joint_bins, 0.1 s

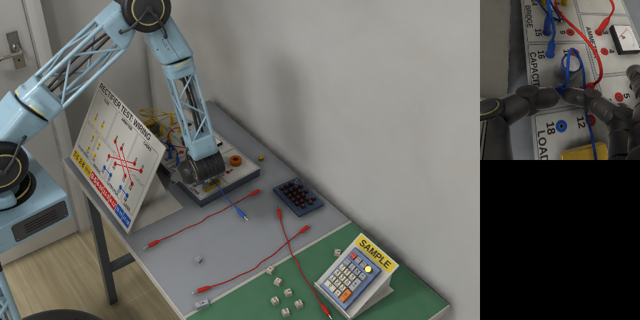R joints 3 53 -20 121 91 62 -92, 616 -5 60, 26 67 -70, 96 -22 15, 3, tips 0 -13 156, 30 95 177, 0 13 163, -30 95 176. Torso joints 580. Base. Camera -204 -1207 1358, 49 58 -65, 76 -64 1

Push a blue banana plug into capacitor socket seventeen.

119 125 124 131 132 116 131 0 128 128 128 128 128 128 128 128 128 128 128 128 128 128 128 128
